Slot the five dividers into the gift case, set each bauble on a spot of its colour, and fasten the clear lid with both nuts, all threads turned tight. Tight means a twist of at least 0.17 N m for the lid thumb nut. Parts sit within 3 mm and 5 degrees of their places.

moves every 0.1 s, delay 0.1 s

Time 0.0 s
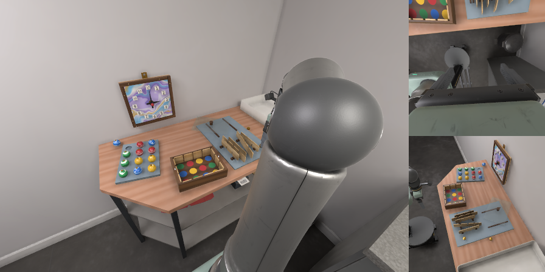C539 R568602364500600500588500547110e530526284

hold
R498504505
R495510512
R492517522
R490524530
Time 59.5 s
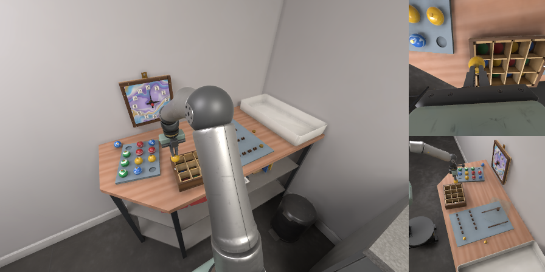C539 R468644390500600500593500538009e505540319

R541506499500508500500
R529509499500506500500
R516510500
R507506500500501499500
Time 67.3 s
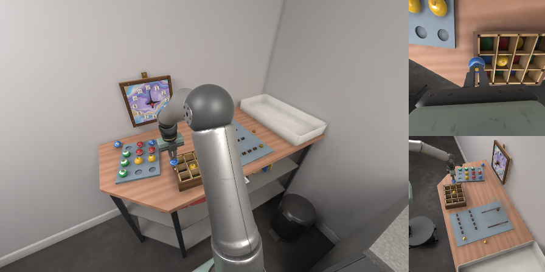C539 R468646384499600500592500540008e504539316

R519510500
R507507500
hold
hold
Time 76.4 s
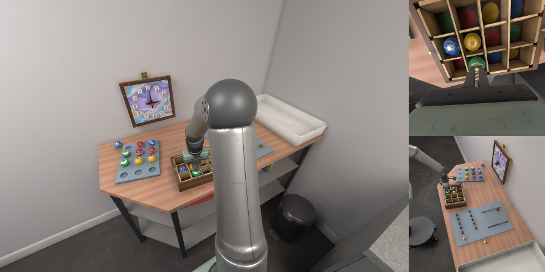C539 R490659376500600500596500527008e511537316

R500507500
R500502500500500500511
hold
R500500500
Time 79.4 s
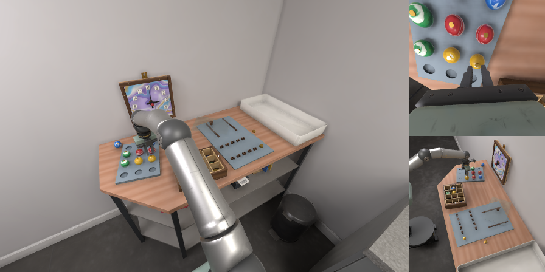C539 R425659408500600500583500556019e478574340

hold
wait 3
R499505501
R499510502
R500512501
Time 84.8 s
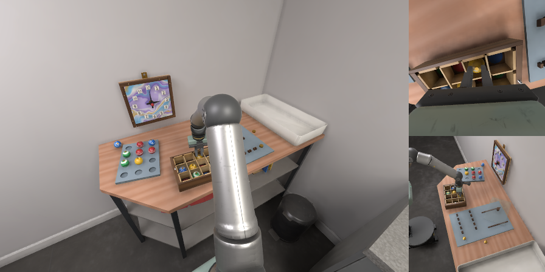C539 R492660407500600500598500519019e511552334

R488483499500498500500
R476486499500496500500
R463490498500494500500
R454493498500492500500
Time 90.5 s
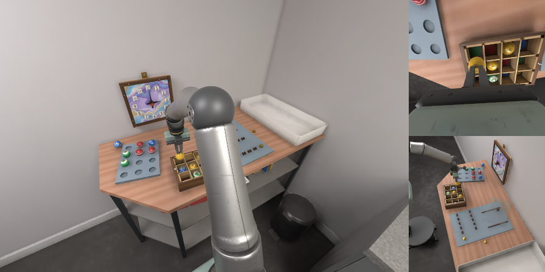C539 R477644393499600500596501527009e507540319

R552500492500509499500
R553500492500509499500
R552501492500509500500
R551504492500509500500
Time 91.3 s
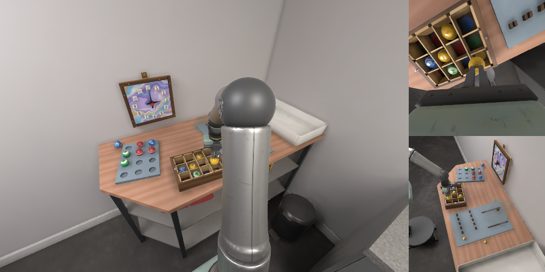C539 R515647387499600500600501504009e519536314

R502503499
hold
hold
R500507501
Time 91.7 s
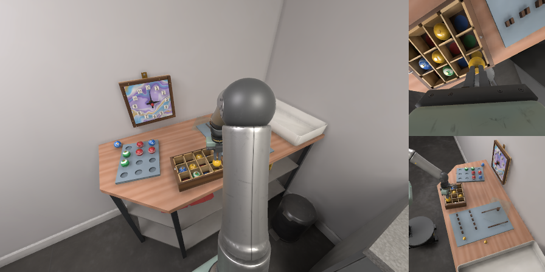C539 R516648386500600499600500503009e519536314

R500516501
R500525500
R500528500
R500523500
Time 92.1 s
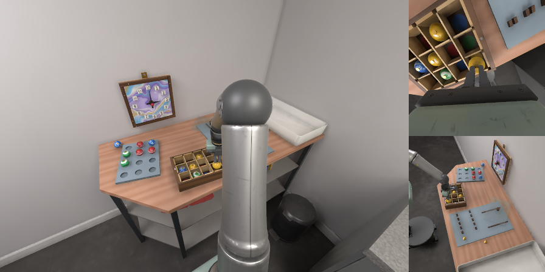C539 R516657386500600499600500503009e519539319

R500515500
R500507499
R500502500501500500510
hold
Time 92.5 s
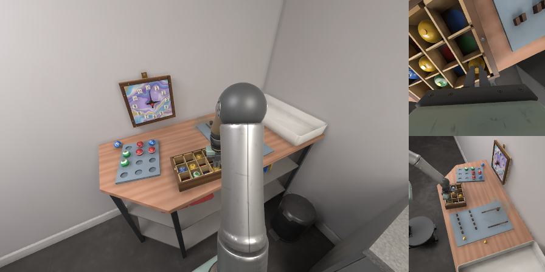C539 R516662386500600500600500503017e519541321

hold
hold
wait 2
R499492500
R496484500500499500500
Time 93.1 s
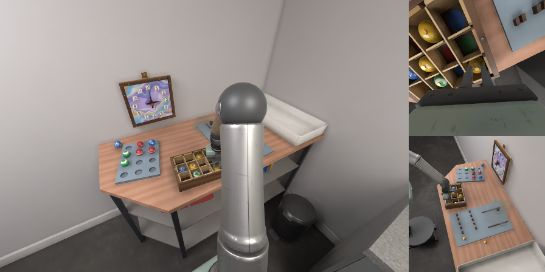C539 R516660386500600500600500503019e519540320

R485483501500497500500
R473486503500496500500
R461489504501494500500
R452493504501491501500
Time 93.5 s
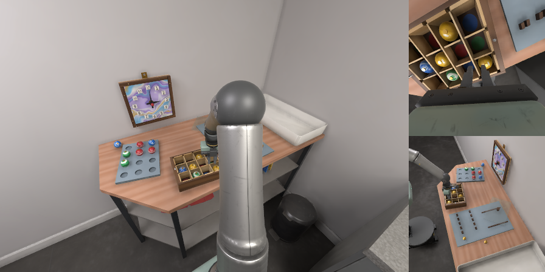C539 R505654388500600501600500509019e515538318

R447497505501491501500
R446500505501491500500
R446500505501491500500
R447500505501491500500
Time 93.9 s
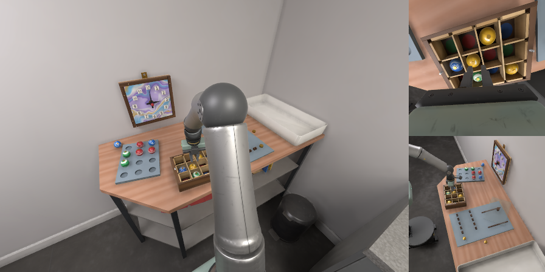C539 R481654390500600502597500524019e506541320

R448500506501491501500
R447501505501491501500e482512511
R447500505501491501500
R447500505501491501500
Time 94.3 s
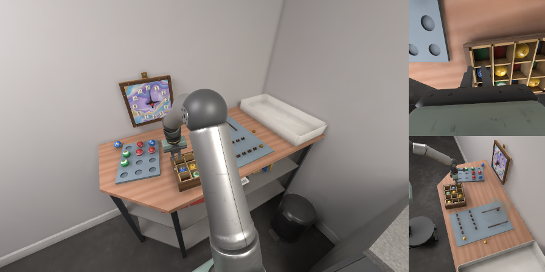C539 R458654392498600503593500537019e498546325

R447500505501491500500
R447500505501491500500
R447500505501491501500
R447500506501491501500
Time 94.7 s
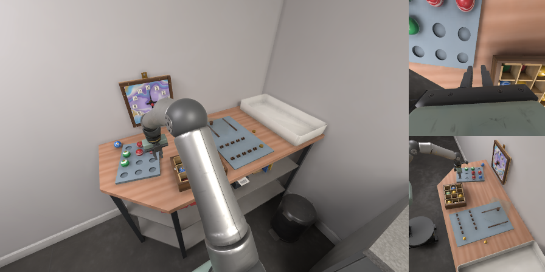C539 R434654395498600504587500549019e486554329

R447500506501491501500
R447501505502491501500
R447501505502491501500
R447501505501491501500
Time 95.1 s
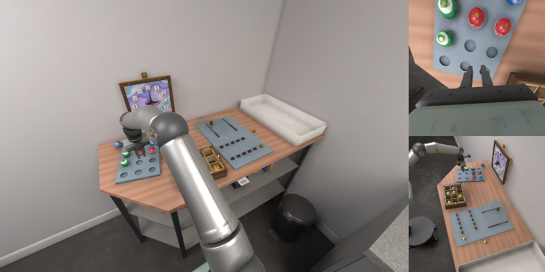C539 R408654397496600506578500562019e474567333

R449502505501492501500
R454504504501492501500
R466507503501494501500
R479509503501497501500
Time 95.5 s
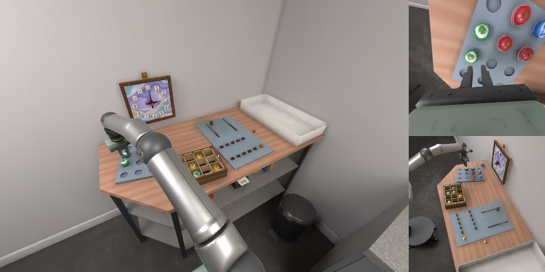C539 R392656399495600506572500570019e461586334

R490509502
R496509501
R500505501
hold
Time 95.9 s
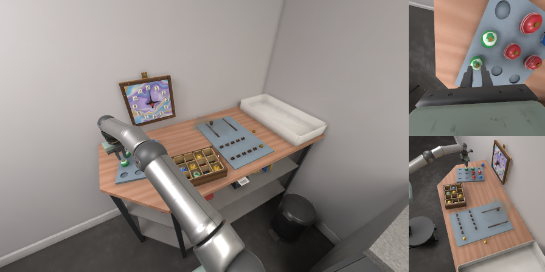C539 R389659399494600506571500570019e459591335

R500500500
hold
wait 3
R500505500
R499510501500499500500
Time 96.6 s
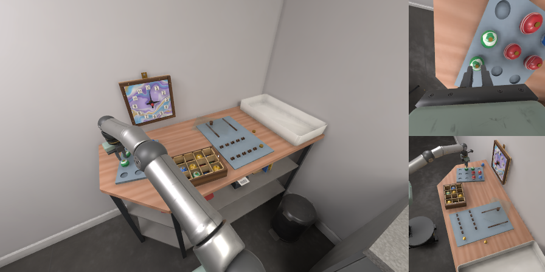C539 R389660399494600506571500570019e459591335

R499512501
R500510500
R500505500
hold
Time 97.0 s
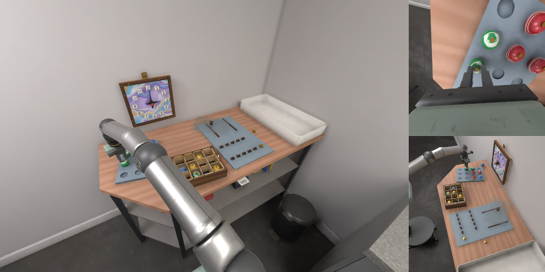C539 R389664399494600506571500571019e458593335

R500500500
R500500500500500500489
R500500500
hold
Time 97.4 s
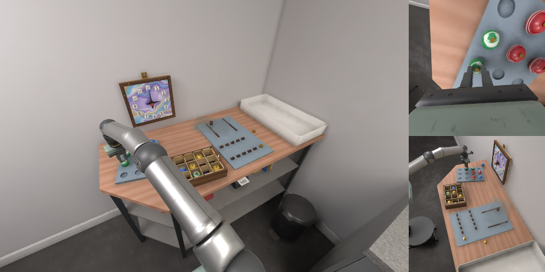C539 R389664400494600506571500571009e458593335

hold
hold
hold
R500491500
R501480500
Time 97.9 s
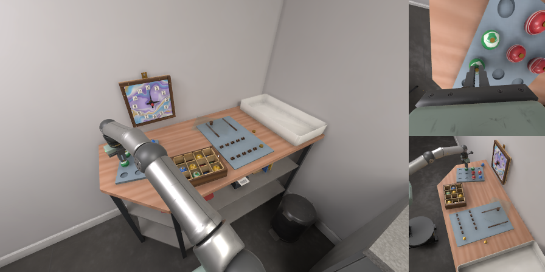C539 R389661399494600506571500571008e458592335

R506469500500501500500
R513465500500502500500
R523467500500504500500
R533473499500505500500
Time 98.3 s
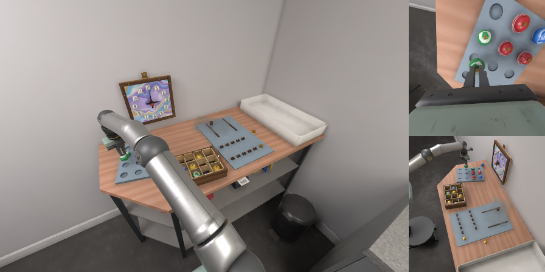C539 R396648399494600507574500568008e463580334

R542482499499506500500
R547490499499507500500
R549496499500507500500
R549498499500507500500
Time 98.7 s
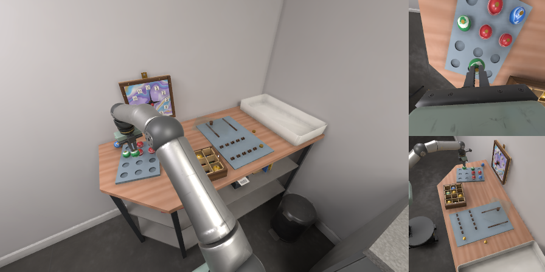C539 R414644399494600507579500561008e477562331

R550500499500507499500
R550501499500507499500e529477494
R549500499499507500500
R549499499499507500500
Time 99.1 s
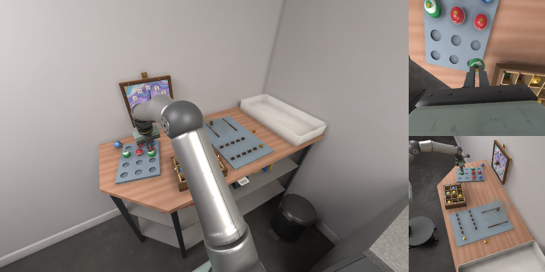C539 R439644398495600507586500550008e490551327

R549500499500507500500
R549501499500507500500
R547504499500507500500
R541507499500506499500
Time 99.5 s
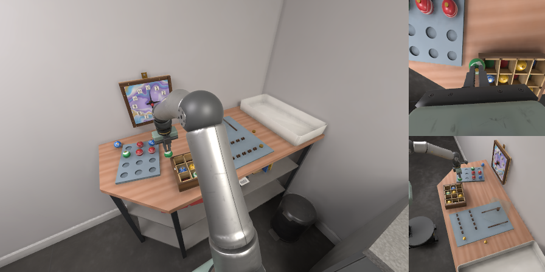C539 R460645398496600508591500541008e500544323

R529509499500504499500
R516510500500502500500
R506507500
hold
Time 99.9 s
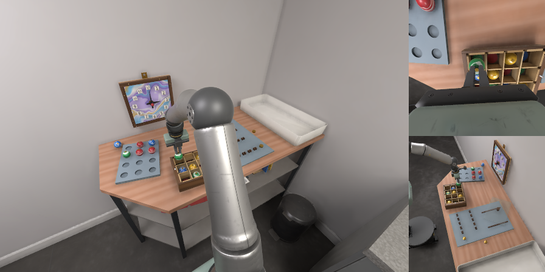C539 R466648398496600508592500538008e503544323

R500500500
hold
R500501500
R500508500
R500516500
R499524500
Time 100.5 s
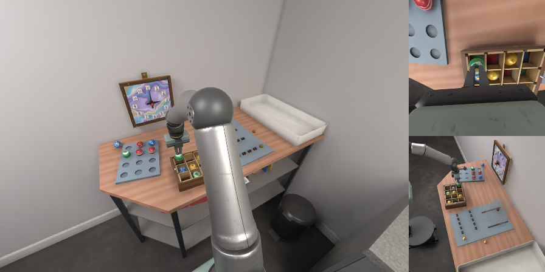C539 R466652398496600508592500539008e503545324

R500528500
R500523500
R500515500500501500500
R500507500
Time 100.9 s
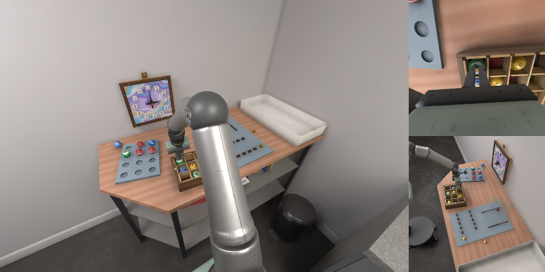C539 R466662398497600508593500538008e501548328

R500502500500500500511
R500500500
hold
hold
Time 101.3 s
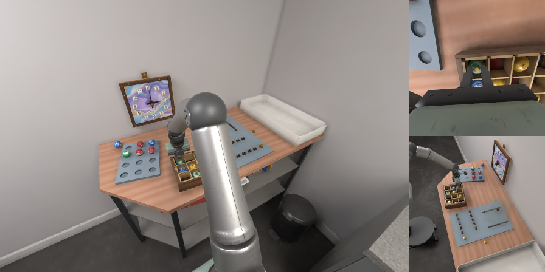C539 R466662398497600508593500538019e501549329

R500492500
R498485502
R489483507500499500500
R478485513500497500500
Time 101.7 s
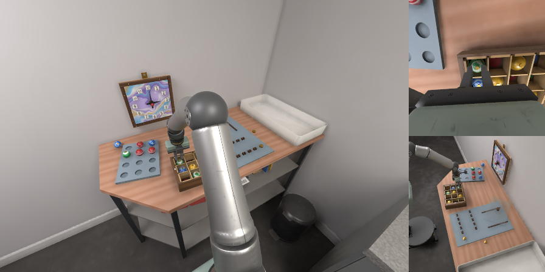C539 R463656400496600508592500539019e500548328

R467489519501496500500
R459494524501496500500
R456498527501496501500
R456500527501495501500
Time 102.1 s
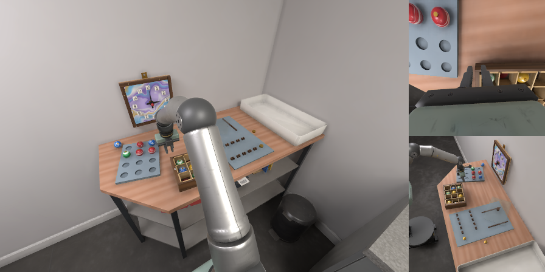C539 R445654411495599509589500545019e492557334

R455500527501495501500
R455501527501495501500
R458502526501495500500
R461504523502496500500
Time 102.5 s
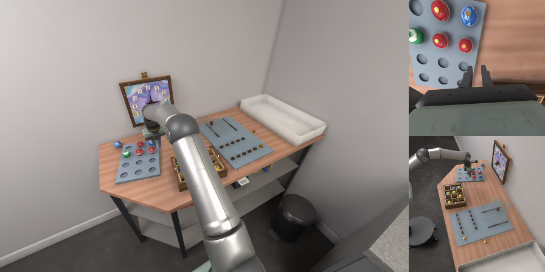C539 R428654421495599509586500551019e481575342

R471507517502497501500
R483508511
R493508506
R497509502
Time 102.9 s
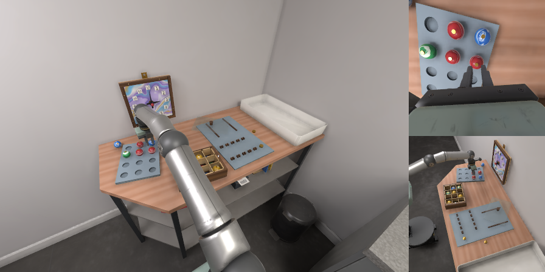C539 R420659426494599510585500553019e474590346

R500506501
hold
hold
hold
hold
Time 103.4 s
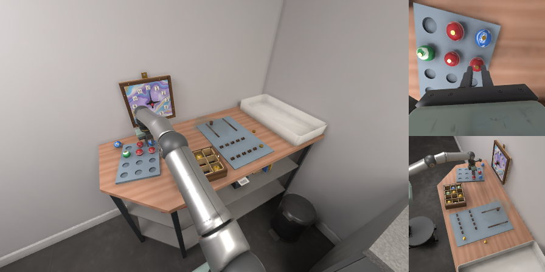C539 R420660426493599510585500553019e474590346

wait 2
R500505500
R499510501
R499512501
R500510501
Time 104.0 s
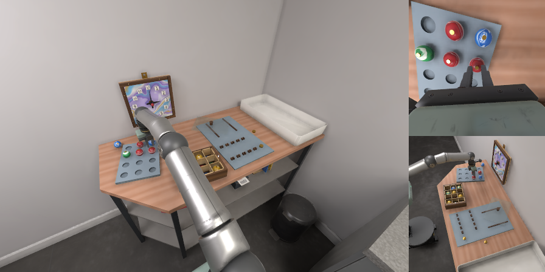C539 R419663426493599510585500553019e474592346

hold
R500502500
R500500500500500500488
hold
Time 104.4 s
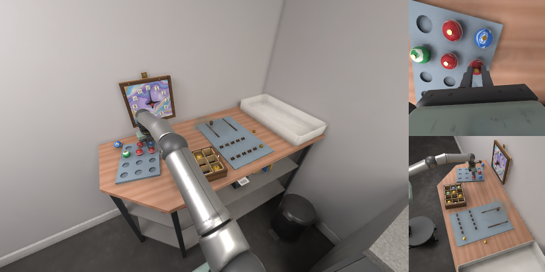C539 R419664427493599510585500553009e474592346

hold
hold
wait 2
R500489500
R501478499
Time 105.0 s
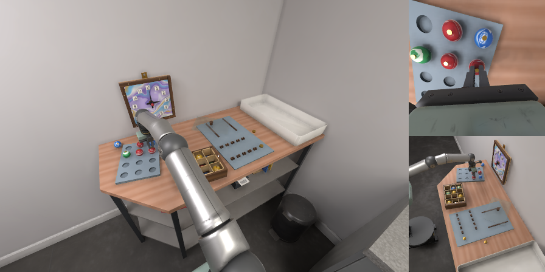C539 R420663426494599510585500553009e474592346

R506468497500501500500
R514464494500502500500
R526466490500503500500
R536474486499505500500
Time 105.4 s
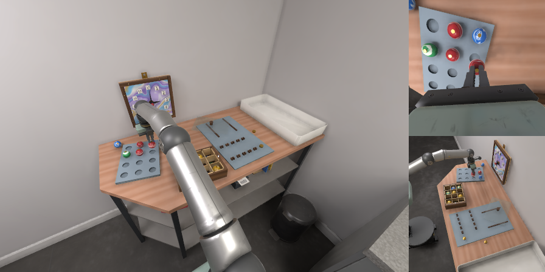C539 R426648424494599511586500551009e479577343

R543485483499506500500
R547493482500507500500
R549497481500507500500
R549499480500507500500
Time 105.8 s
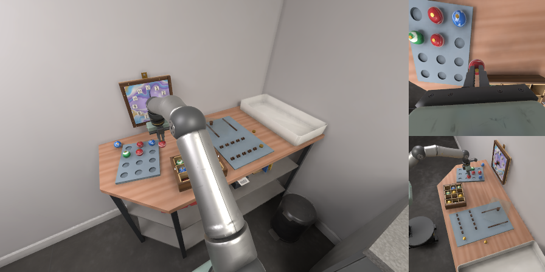C539 R449644415495599511591500541009e492558335

R549500480499507500500
R549500480499507499500
R549500481500507499500
R548500481500507500500
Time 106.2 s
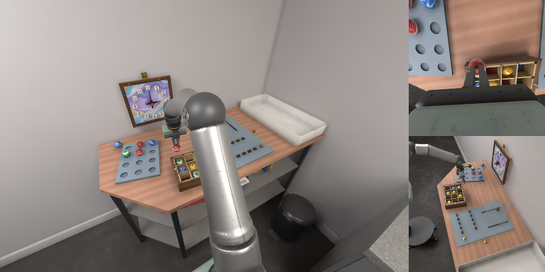C539 R470644406496599512595500530009e502546326

R549500481499507500500
R549502481499507500500e523485483
R546504482500507500500
R541506484500506500500
